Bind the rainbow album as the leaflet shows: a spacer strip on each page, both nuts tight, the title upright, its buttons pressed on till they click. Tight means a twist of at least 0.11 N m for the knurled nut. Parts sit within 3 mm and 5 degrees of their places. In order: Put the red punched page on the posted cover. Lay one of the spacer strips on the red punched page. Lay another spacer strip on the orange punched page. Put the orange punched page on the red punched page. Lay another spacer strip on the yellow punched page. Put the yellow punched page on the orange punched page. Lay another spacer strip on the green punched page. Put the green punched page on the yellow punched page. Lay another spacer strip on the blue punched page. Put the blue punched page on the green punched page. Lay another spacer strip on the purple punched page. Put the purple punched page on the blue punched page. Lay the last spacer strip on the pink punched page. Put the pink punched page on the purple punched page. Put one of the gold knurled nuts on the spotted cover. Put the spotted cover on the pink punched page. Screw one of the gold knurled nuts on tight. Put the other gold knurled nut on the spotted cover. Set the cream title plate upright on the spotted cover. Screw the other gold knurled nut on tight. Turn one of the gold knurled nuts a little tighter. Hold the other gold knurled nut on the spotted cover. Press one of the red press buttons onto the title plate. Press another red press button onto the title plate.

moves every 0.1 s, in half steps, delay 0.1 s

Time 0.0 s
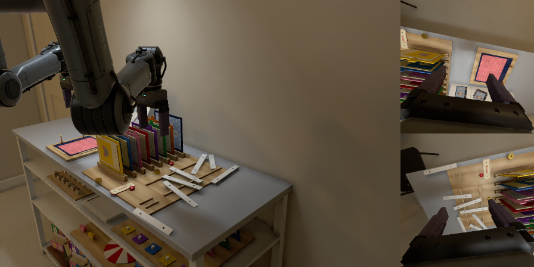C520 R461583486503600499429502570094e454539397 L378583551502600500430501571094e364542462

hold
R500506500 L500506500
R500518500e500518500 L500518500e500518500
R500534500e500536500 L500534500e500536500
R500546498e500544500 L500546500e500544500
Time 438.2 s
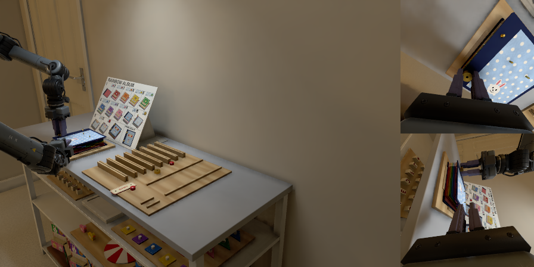C520 R365616552493507599494400507013e351551438 L341624594498600499591502458022e279529626

L500500500500576500500
L502500500500576500500
L502500500500576500500
L502500500500576500500
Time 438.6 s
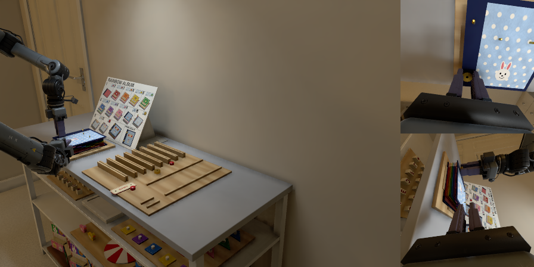C520 R365616552493507599495400507013e351551438 L341624593497600501552502415022e283525628

L502500500500578500500
L500500498500578500500
L500500498500576498500
L500500498500576500500
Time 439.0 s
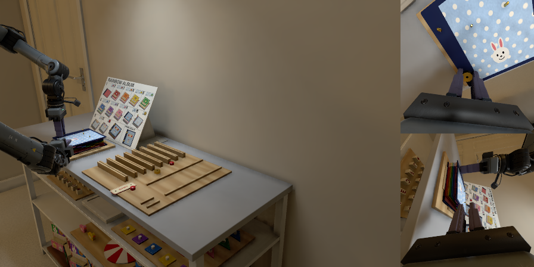C520 R365616552493507599495400507013e351551438 L341624592499600502495502400022e286521630

L500500500500578500500
L500500500500578500500
L500500500500576500500
L500500500500576500500
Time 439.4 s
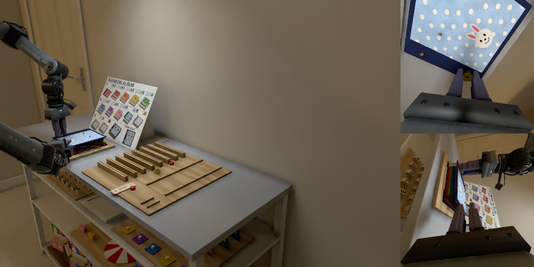C520 R365616552493507599495400507013e351551438 L341624592500600503439502421022e289516632

L500500500500576500500
L500500500500576500500
L500500500500578500500
L500500500500578500500
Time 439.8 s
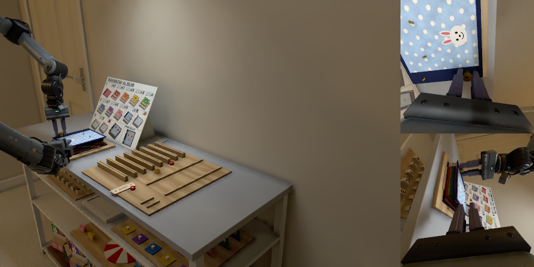C520 R365616552493507599495400507013e351551438 L340624592502600502405502469022e293511633

L500500500500576500500
L500500500500576500500
L500500500500562500500
L500500500500530500500
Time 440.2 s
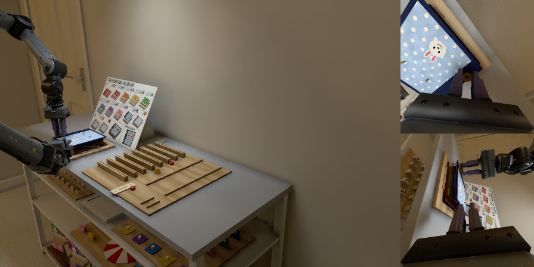C520 R365616552493507599495400507013e351551438 L339624593502600501403502523022e298507633

L500500500500508500500
hold
hold
L500500500500500500513
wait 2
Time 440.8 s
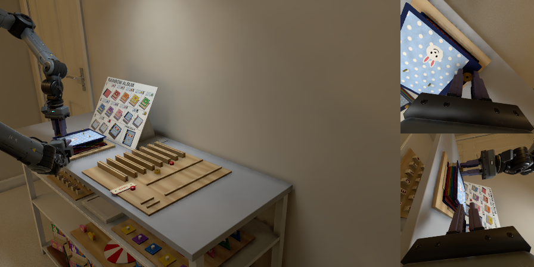C520 R365616552493507599495400507013e351551438 L339624593502600501404502527022e298506633

hold
hold
hold
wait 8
L500500500500488500500
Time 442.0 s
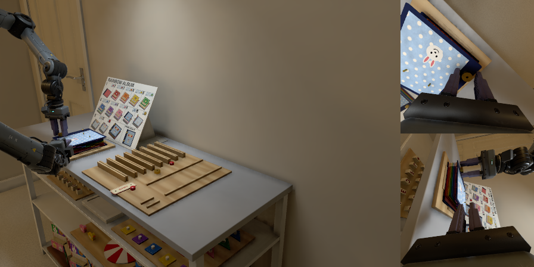C520 R365616552493507599495400507013e351551438 L339624593502600501404502527035e298506633

L500500500500464500500
L500500500500446500500
L500500500500440500500
L500500500500440500500
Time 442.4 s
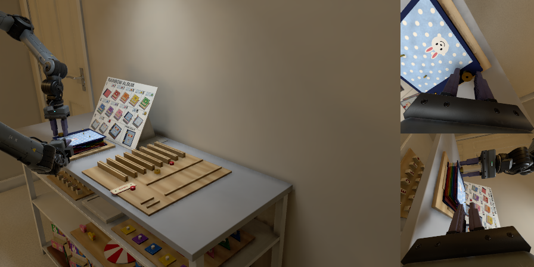C520 R365616552493507599495400507013e351551438 L340624593502600501400502491035e295510633

L500500500500442500500
L500500502500442500500
L500500500500440500500
L500500500502440500500
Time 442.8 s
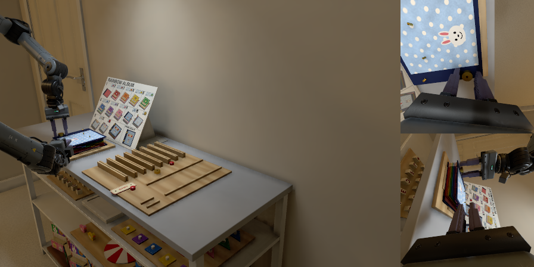C520 R365616552493507599495400507013e351551438 L340624593501600502412502452035e292512633

L500500500500440500500
L500500500500440500500
L500502502500442500500
L500500500500442500500
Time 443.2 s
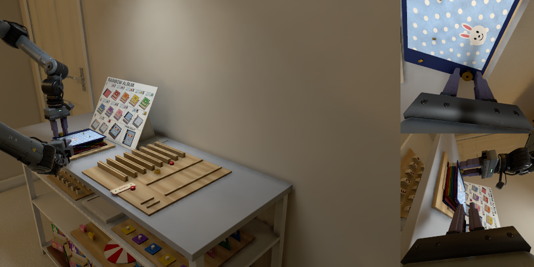C520 R365616552493507599495400507013e351551438 L340624592500600503443502418035e289516632

L500500498500440500500
L500500498500440500500
L500500500500440500500
L500500500502442500500
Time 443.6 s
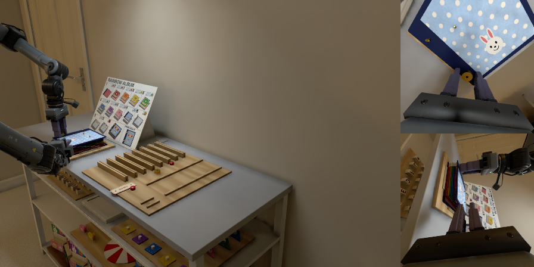C520 R365616552493507599495400507013e351551438 L341624592499600502486502401035e286520630

L500500500502442500500
L500500500500440500500
L500500502500440500500
L500500500500440500500
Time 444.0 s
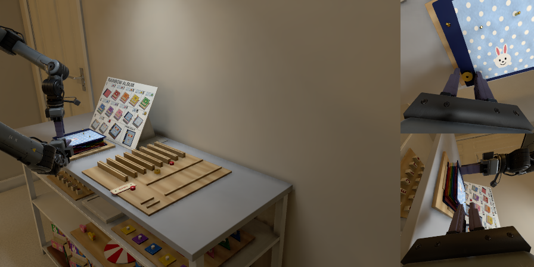C520 R365616552493507599495400507013e351551438 L341624593498600502537502407035e283524629

L500500500500440500500
L500502500500442500500
L500500500500442500500
L500500500500440500500
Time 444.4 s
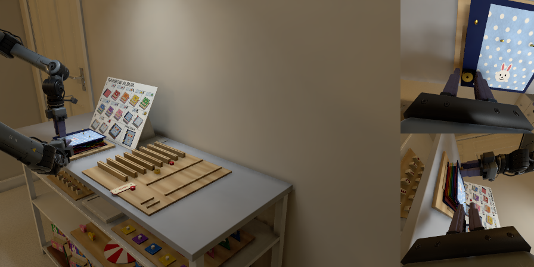C520 R365616552493507599495400507013e351551438 L341624593497600500575502434035e280528627

L500500500500440500500
L500500498500440500500
L500500500500452500500
L500500500500478500500
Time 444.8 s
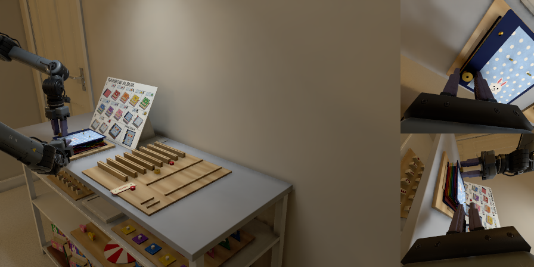C520 R365616552493507599495400507013e351551438 L341624594497600499596502471035e278531625

hold
L502500498500500500500
hold
hold
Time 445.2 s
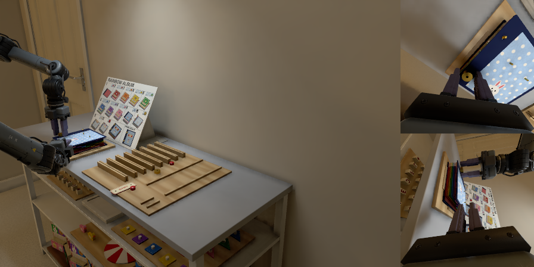C520 R365616552493507599495400507013e351551438 L341624594498600499596502473035e278531625

hold
hold
L500500500500500500497
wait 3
L500500500500500500497
hold
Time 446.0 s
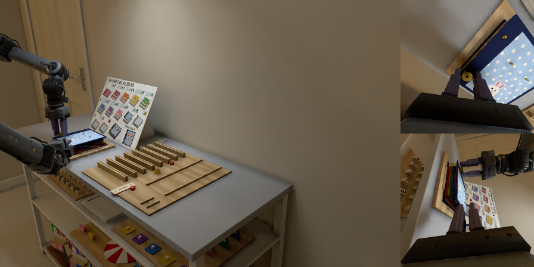C520 R365616552493507599495400507013e351551438 L341624594497600499596502473029e278531625

L500500500500500500497
hold
L500500500500500500497
hold
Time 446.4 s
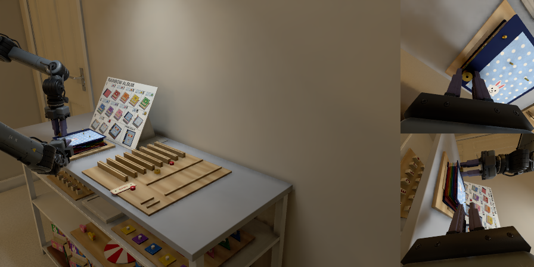C520 R365616552493507599495400507013e351551438 L341624594497600499596502473026e278531625

L500500500500500500497
hold
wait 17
L500500500500516500500
L500500500500546500500
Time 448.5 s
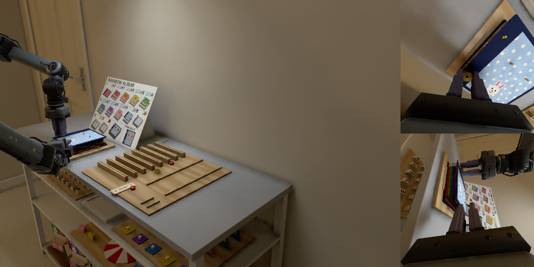C520 R365616552493507599495400507013e351551438 L341624594497600499595502469022e278530625

L500500500500568500500
L500500500500576500500
L500500500500578500500
L500500500500578500500
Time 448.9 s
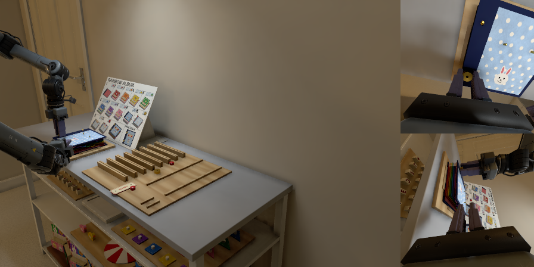C520 R365616552493507599495400507013e351551438 L341624593497600501564502423022e281527627

L500500500500578500500
L500500500500576500500
L500500500500576500500
L500500500500578500500
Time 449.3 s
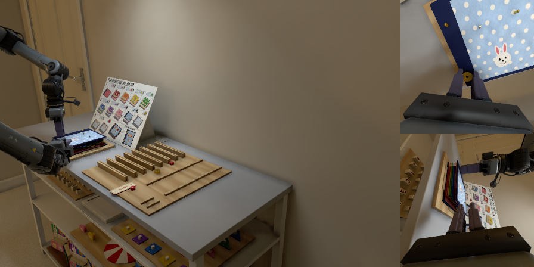C520 R365616552493507599495400507013e351551438 L341624593498600502509502400022e284523629

L500500500500576500500
L500500500500576500500
L500500500500578500500
L500500500500578500500
